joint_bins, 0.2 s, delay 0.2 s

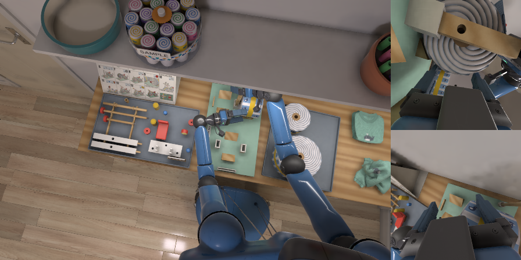R joints -26 53 56 19 -72 -2, 729 176 167, 39 54 -75, 53 -80 -29, 94. L joints 17 17 81 86 -87 15, 596 140 112, 34 -94 -6, 13 -2 99, 82. Torso joints 672. Base. Camera 210 317 1312, 22 4 -98, 18 -98 0

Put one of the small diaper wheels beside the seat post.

128 128 128 128 128 128 255 128 128 127 128 128 127 219 128 128 128 128
